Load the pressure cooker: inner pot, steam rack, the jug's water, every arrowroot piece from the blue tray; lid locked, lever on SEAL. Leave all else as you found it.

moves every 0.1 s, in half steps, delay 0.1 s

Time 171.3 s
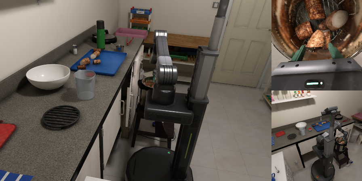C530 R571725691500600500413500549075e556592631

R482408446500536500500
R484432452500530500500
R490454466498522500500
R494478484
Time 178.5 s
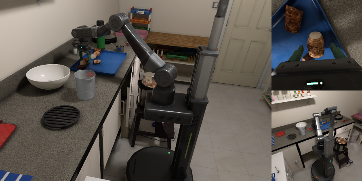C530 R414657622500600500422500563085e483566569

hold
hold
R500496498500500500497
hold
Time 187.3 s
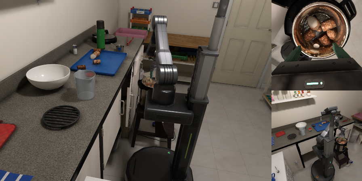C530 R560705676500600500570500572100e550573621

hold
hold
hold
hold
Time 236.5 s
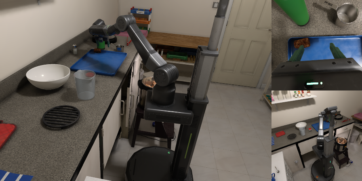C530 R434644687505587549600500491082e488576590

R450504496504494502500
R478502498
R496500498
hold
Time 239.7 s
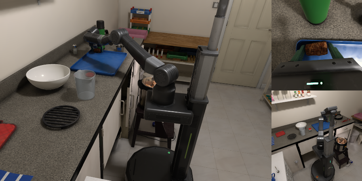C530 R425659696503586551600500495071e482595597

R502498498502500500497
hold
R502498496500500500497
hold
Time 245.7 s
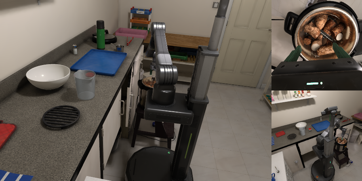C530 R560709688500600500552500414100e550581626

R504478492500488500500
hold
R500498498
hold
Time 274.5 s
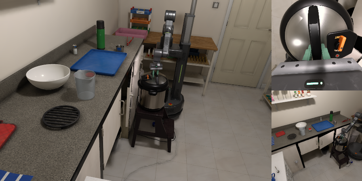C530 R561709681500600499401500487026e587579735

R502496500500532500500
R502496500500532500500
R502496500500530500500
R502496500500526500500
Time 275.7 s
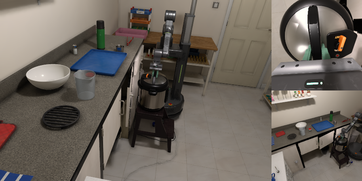C530 R561709681500600500402500518026e587579735

hold
R502486500500500500500
R502498500500500500516
hold
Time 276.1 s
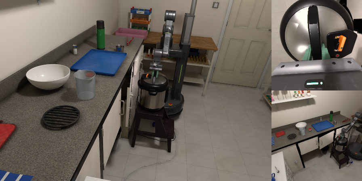C530 R561709681500600500402500518026e587579735

hold
hold
hold
R500502504
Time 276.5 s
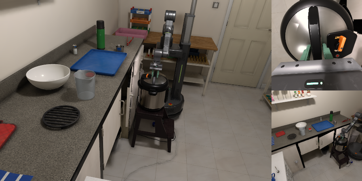C530 R562709680500600499402500518042e587579735

hold
hold
hold
hold
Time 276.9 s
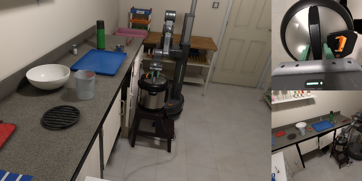C530 R562709680500600500402500518042e587579735

hold
R498498502
hold
hold
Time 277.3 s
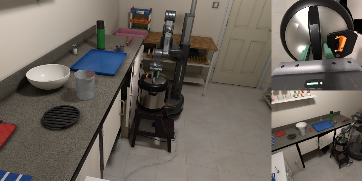C530 R561709680500600500402500518042e587579735

hold
R500478502
R500454502
R498442502
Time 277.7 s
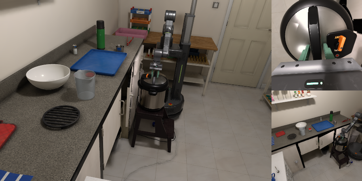C530 R561706680500600500402500518042e587576737

R494444502500502500492
R476460500500508500500
R456480496500512500500
R438492494500516500500
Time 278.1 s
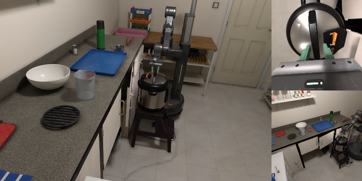C530 R558696680500600500402500522034e584572740

R428498494500520500500
R438498496500518500500
R456498498500514500500
R478498498
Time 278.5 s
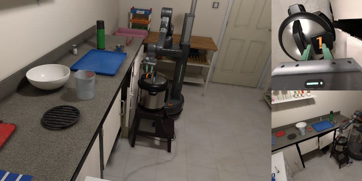C530 R544696679500600500406500534034e577575740

R494500502500502500500
hold
hold
R500518502500498500500
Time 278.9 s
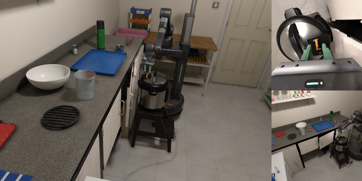C530 R542696679500600500407500536034e576576740

R500536502500496500500
R500544502
R500540502
R500534502
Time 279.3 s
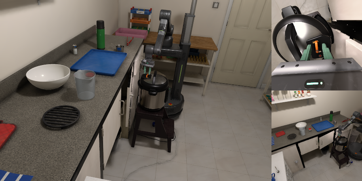C530 R542704679500600500406500535034e575581737

R500524502
R500514502
hold
hold
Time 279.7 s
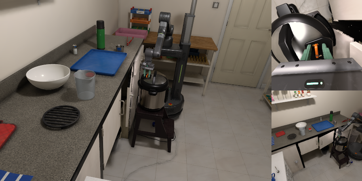C530 R542708679500600500406500535034e575584735

R500498502500500500494
hold
hold
hold
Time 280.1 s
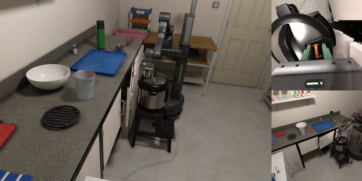C530 R542708679500600500406500535034e575584735

hold
R502498502500500500494
hold
R500498502500500500494
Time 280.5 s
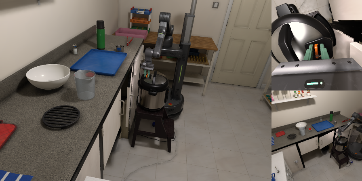C530 R542708679500600500406500535022e575584735

hold
R500498502500500500494
hold
R500498504500500500497
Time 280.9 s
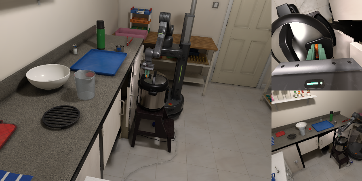C530 R542708678500600500406500535010e575584735

hold
hold
hold
R500498504500498500497
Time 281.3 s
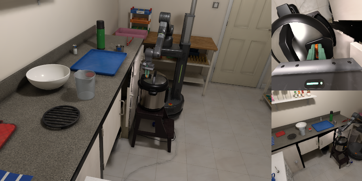C530 R542708678500600500406500535009e575584735

hold
R500498504500500500500
hold
R498498504500502500500
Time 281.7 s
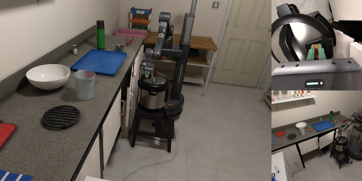C530 R542708678500600500406500535009e575584735

R496498504500516500500
R492498506500534500500
R490498510500556500500
R488498512500572500500
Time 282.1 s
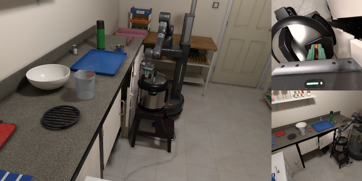C530 R541708679500600500414500551009e574584736

R488498514500578500500
R490498516500580500500
R492498518500580500500
R494498518500578500500
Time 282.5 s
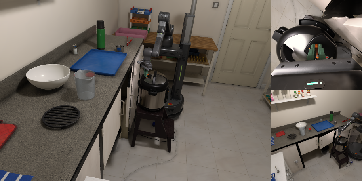C530 R539708681500600500457500590009e573583737

R496498520500578500500
R498498520500580500500
R500498520500580500500
R502498520500580500500
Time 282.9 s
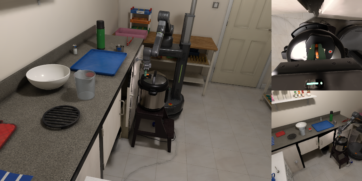C530 R539708684500600500515500599009e573581738

R504498520500580500500
R506498518500578500500
R508498516500578498500
R510498516500580494500
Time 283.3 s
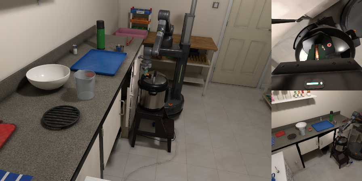C530 R540708687500600500568500574009e573579739

R512498514500580490500
R514498512502580486500
R514498510504580484504
R514498508506578484500
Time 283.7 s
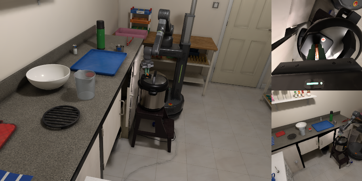C530 R543708689506600498597495523009e572578739

R510498506506564488500
R508498506504546492520
R504498504502526494500
hold
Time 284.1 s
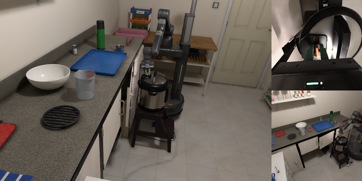C530 R545708690511599498598489481030e572578740

hold
hold
hold
hold
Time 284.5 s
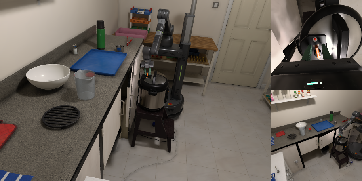C530 R545708689512599498597488480030e572578740

hold
hold
hold
R502474502
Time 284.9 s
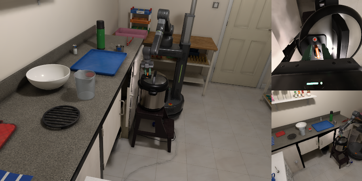C530 R545708689512599498597488480030e572578740

R502446502500500500540
R508426504500494502540
R516416510500484504540
R532404518500470508540
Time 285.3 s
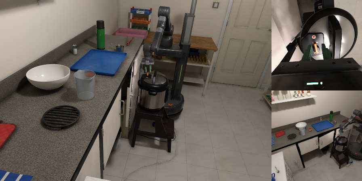C530 R546696690511599498598489483030e575568746

R542398524500456510540
R548402526500452512520
R544410524500458510500
R532430518500468508500
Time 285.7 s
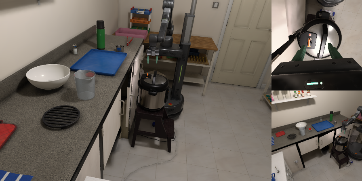C530 R556675695503600500599497515079e586552758

R520454514500478506500
R510478508500488502500
hold
hold
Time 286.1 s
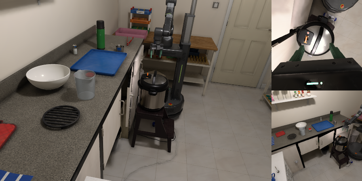C530 R560666697500600500596500529080e589548762

hold
hold
hold
hold
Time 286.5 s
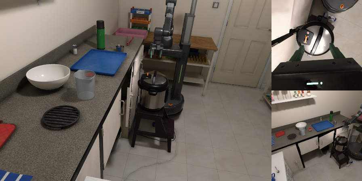C530 R560666697500600500596500529080e589548762

R498500502
hold
hold
hold
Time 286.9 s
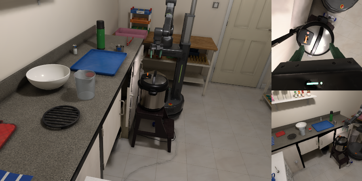C530 R559666697500600500596500529080e589548762

hold
hold
hold
hold
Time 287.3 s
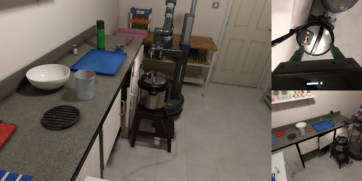C530 R559666697500600500596500529080e589548762

hold
hold
hold
hold
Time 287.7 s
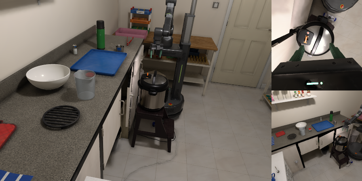C530 R559666697500600500596500529080e589548762

hold
hold
hold
hold
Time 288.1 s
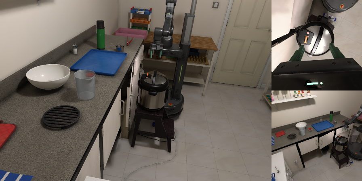C530 R559666697500600500596500529080e589548762

done
